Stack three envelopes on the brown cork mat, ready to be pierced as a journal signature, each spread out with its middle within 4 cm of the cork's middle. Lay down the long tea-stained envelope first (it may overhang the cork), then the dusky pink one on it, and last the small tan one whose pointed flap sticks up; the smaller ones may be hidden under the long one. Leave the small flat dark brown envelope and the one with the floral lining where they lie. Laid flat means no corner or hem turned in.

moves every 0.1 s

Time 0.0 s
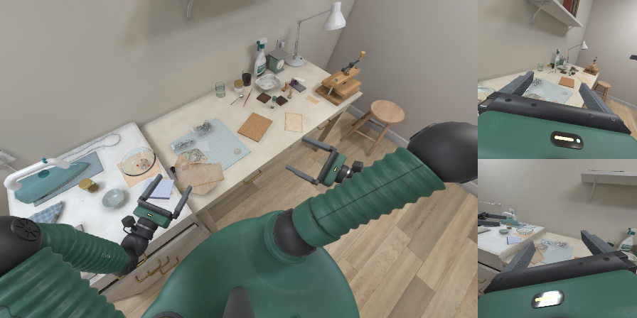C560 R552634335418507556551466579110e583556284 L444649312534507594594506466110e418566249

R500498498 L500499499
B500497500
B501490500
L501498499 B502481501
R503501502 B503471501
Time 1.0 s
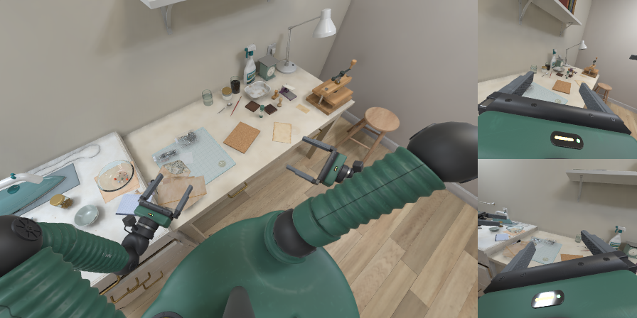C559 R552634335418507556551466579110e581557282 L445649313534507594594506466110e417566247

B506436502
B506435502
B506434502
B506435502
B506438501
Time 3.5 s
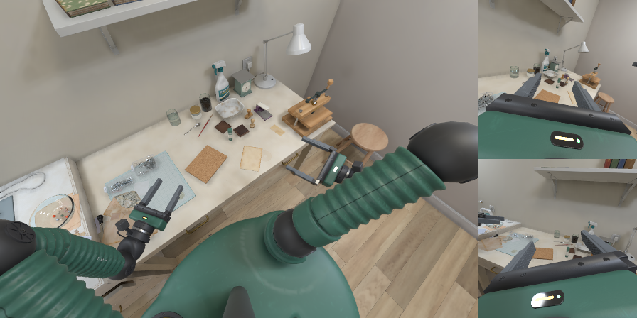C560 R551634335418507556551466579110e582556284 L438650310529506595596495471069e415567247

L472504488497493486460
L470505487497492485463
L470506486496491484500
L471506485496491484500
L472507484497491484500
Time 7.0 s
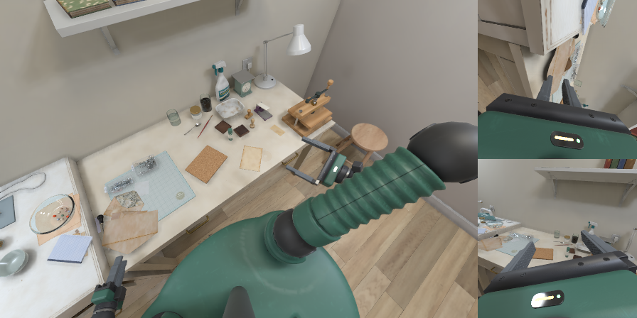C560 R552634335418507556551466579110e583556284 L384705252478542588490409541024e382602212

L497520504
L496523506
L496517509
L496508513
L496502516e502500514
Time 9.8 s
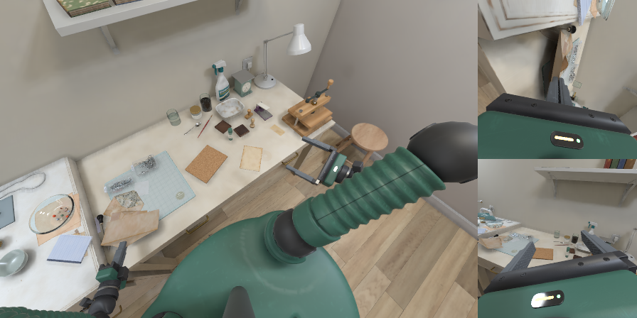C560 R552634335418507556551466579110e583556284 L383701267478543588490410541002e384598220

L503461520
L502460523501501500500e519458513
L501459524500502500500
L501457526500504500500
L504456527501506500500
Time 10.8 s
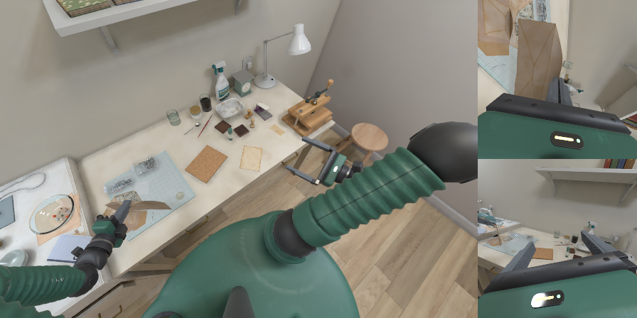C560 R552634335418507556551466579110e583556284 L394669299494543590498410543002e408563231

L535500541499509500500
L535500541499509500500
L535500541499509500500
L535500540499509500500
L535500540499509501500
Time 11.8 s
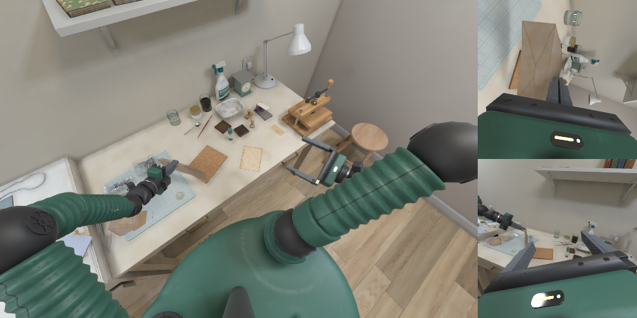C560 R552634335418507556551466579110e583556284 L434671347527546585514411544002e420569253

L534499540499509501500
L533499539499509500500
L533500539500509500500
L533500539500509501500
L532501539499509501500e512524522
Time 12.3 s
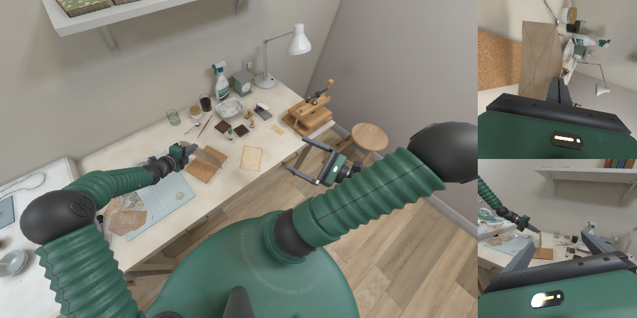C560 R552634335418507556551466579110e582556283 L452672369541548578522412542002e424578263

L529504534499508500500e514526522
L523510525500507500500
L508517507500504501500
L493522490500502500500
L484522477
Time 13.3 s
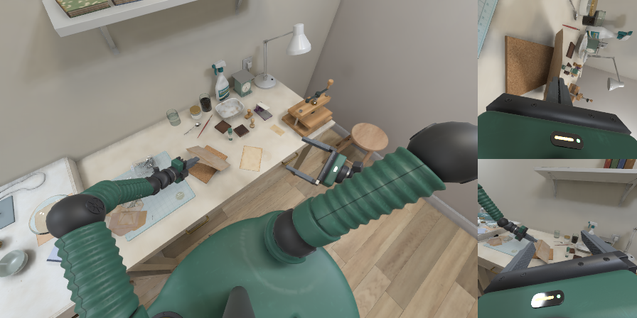C560 R551634335418507556551466579110e582556283 L448694360548548573526412541002e417595267

L487530480e491520500
L490529484e496521503
L493526488e495522502
L495523492e497520502
L497518494e499516502
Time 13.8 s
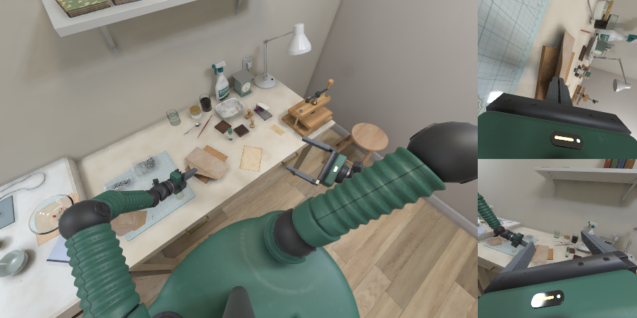C560 R552634335418507556551466579110e583556283 L444709354548548573526412541002e413606267

L498513496e499512501
L499507497
hold
hold
hold
hold
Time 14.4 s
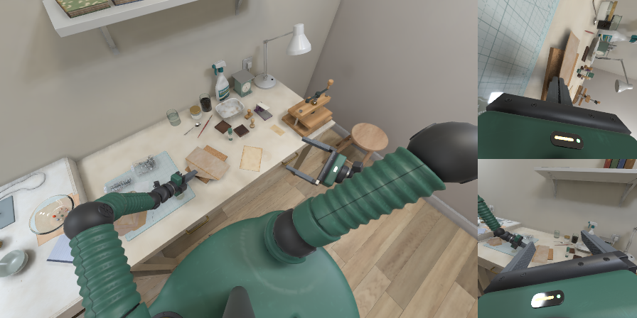C560 R552634335418507556551466579110e583556283 L444712353548548573526412541002e413609267

L500496499500500501510
L500495499500500501508
L500495499
R499499499500500500460 L499495498
R494502504499499499460 L496494493
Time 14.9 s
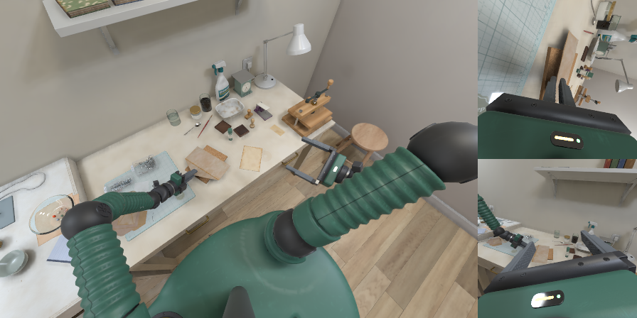C560 R551635335418507556551466579102e583556283 L444710353547549573527413541009e413607267

R488505509499499497460 L492492487
R480510517498499495460 L488490482
R472514523496498494460 L486488479
R466518527495497493468 L484482475
R463519528495497492500 L481477472
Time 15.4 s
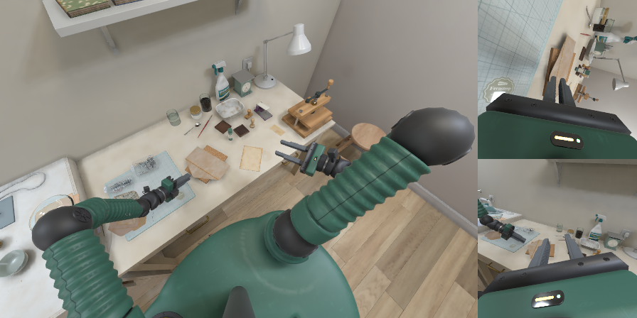C560 R539641345416517552545466583037e578556290 L438705344547549573527413541009e408600262

R462520527495497491500 L479474468500499499500
R461520525495497491500 L477473464499498499515
R459520523495498491500 L473478461496496500500e496468479
R457520521495498490500 L470484459494493501500e498470479
R455519518495497490500 L469491458493489501500e498473478
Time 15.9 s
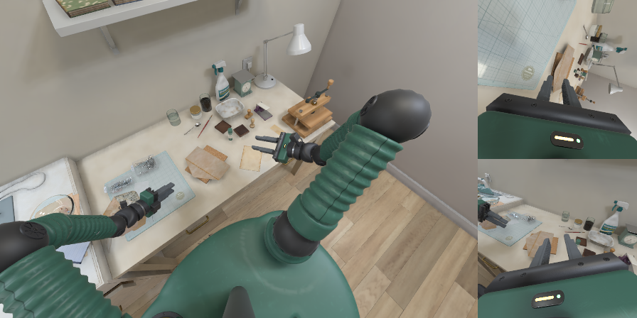C560 R515654360418537544533468589034e569556301 L423693322539554574523416549024e404583250

R454519514495497491500 L468496457491487501500e499476479
R453519509495498491500 L467499457490486501500e501478481
R452518505495498491500 L467499457490486501500e503479482
R451517502495497491500 L467499457490485501500
R451516500495497491500 L467498458490485501500
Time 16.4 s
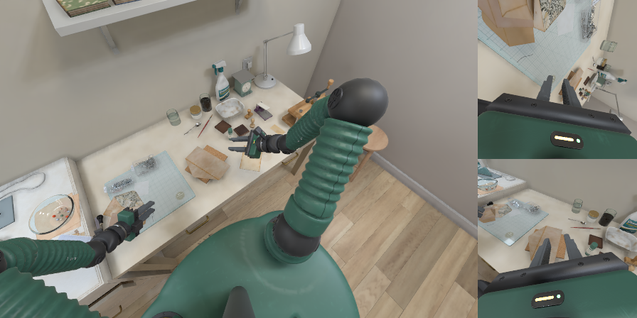C560 R490665364422553534522473593034e557557310 L406692300518568571509427567024e405571239

R450515498496498492500 L467499458489486501500
R450514497496498492500 L467499458489486501500
R450513496496497492500 L467499458490485502500
R450512495496498493500 L467499458490485502500
R450511494496498493500 L468498458489486502500
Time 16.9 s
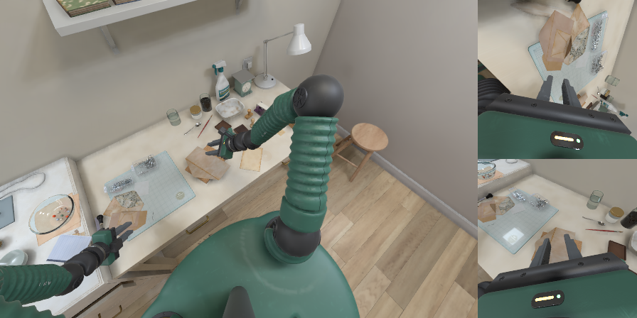C560 R463673363429566526514478596034e541560318 L388692277499580559490441580024e408563231

R450511493496498493500 L468498458489486501500
R450510490496498493500 L471499462491487501500
R451510487497498493500 L475499467492489501500
R453510483497498494500 L482499476494492501500
R454510479497498494500 L488498485496495501500
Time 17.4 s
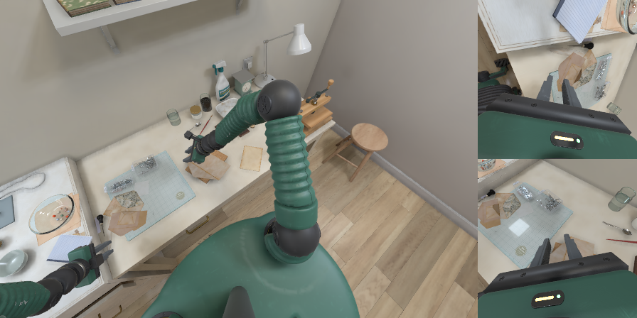C560 R436680356437575518508483598034e524566321 L375692261487588546475452584024e411559226

R456509476497498494500 L495498492
R457509474497498495500 L499499497
R459509471497498495500
R460509469497498495500
R461508468497498495500
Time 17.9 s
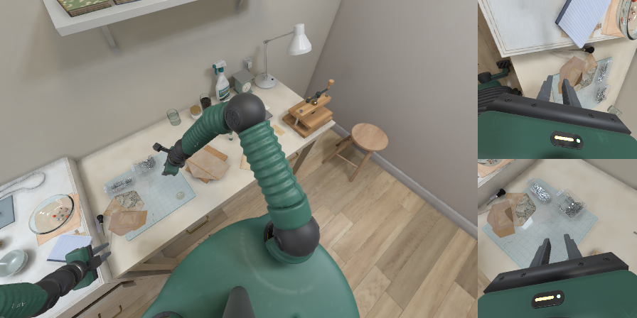C560 R413686340445583510502489599034e506572320 L374692259486588545474453584024e411558225

R462508466497498495500
R464509465497498496500e468517490
R464508464497498496500
R465508463498498496500
R465508463498498496500
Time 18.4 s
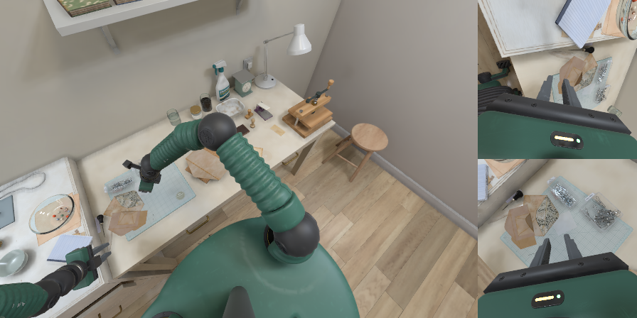C560 R393692321452588504497494600034e490582315 L374692259486588545474453584024e411558226

R465508462497498496500
R467507463497499496500
R470506467498499497500
R474505471498499497500
R482504479499499498500
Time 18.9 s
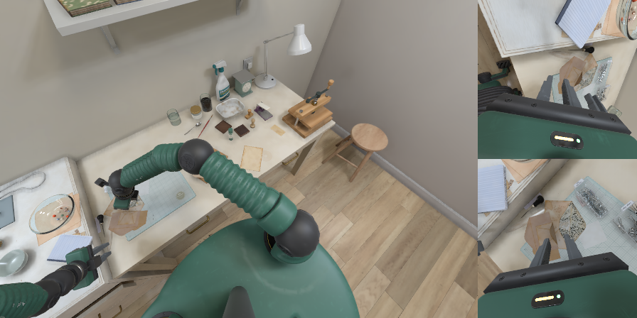C560 R377696303459591498495500600034e476597306 L375692260486588545474453584024e411558226

R489502487500499499500
R495499494
R500498498
hold
hold
hold
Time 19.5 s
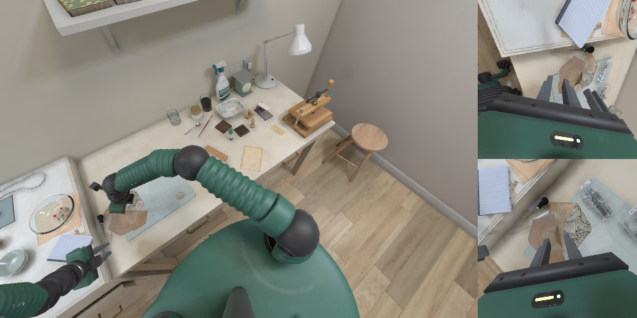C560 R374697301460591498494499600034e473600304 L375692260486588545474453584024e411558226

hold
R502498500 L502498500
R503497500
hold
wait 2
R500506499
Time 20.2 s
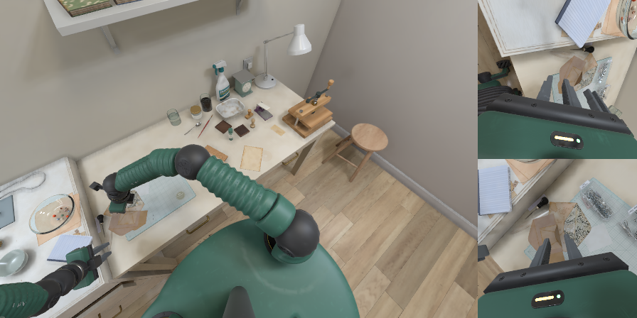C560 R375696301460591498494499600034e473599304 L375692260486588545474453584024e412558226

R499515499
R498522499
R496525499500499500500
R495523499
R495519499
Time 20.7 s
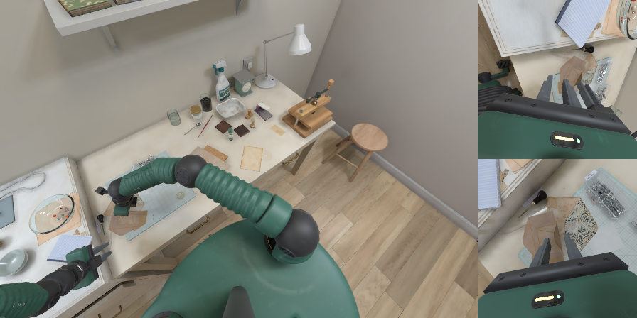C560 R372708301460592497493500600034e470610302 L375692260486588545474453584024e412558226

R495514499500500501500
R495511499500500501466
hold
hold
hold
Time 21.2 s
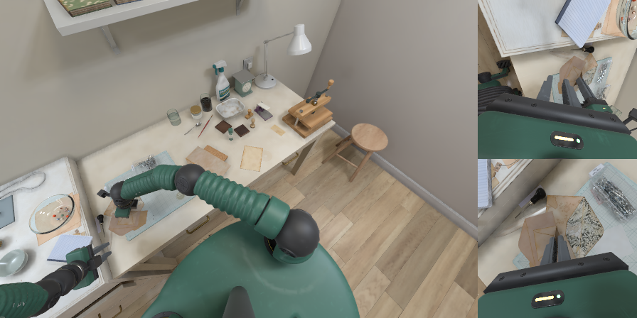C560 R370714301460592497493500600002e469617299 L375692260486588545474453584024e412558226

R502497500
hold
hold
hold
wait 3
R501490500
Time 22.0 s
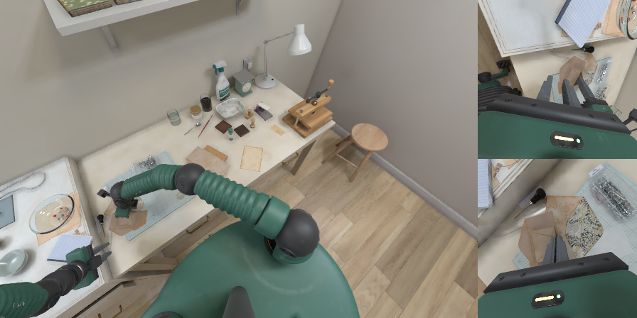C560 R370713301460591497493500600002e469617300 L375692260486588545474453584024e412558226

R502481500
R503470500e503477502
R505464501e503472502
R512463507500502499500e510469508
R520467512500503499500e515468514
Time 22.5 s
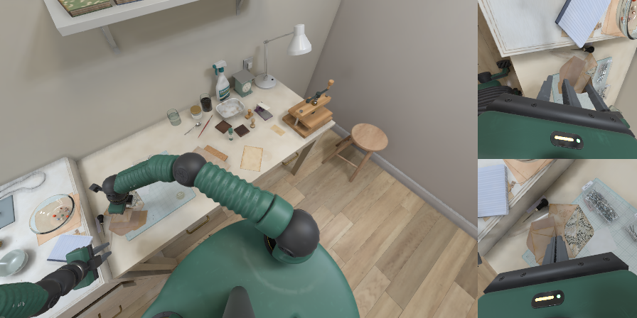C560 R372699302459591498494499600002e471603302 L375692260486588545474453584024e412558226

R530475519499504499500e521466517
R539483525499505499500e525467519
R545491529499506499500
R546496530500506499500 L502498500
R546498529500506499500
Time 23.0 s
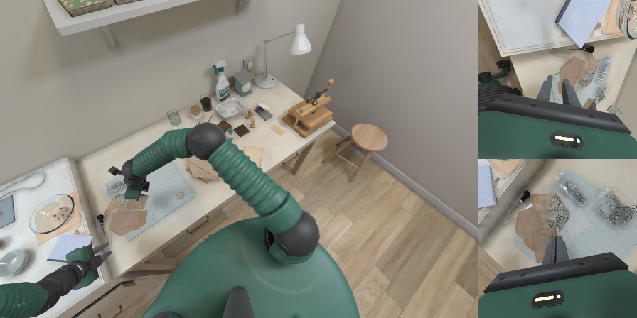C560 R389691314460592501503500600002e485585312 L375692260486588545474453584024e411558226

R546498530499506498500 L501499501
R546498530499507498500 L500502505
R546498529500507499500 L498506512
R545498529500506499500 L496511520
R545498530499506498500e526489510 L495515525
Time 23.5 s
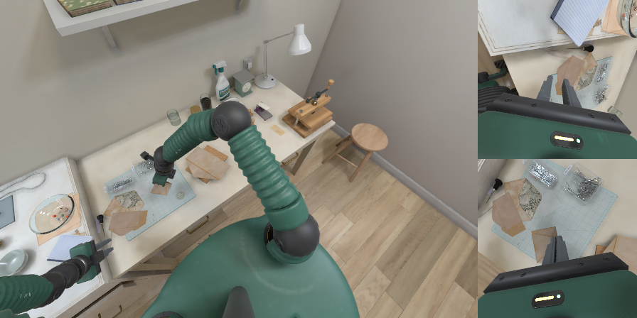C560 R415691331462592506516500599002e500576319 L374696265487588545474453584024e409561229

R546498530499506498500 L494516527
R546498530500507499500 L494516528
R545498529500507499500 L494517527
R545497529500506499500 L495517525e495521521
R545497529499506499500 L496517519e496520518
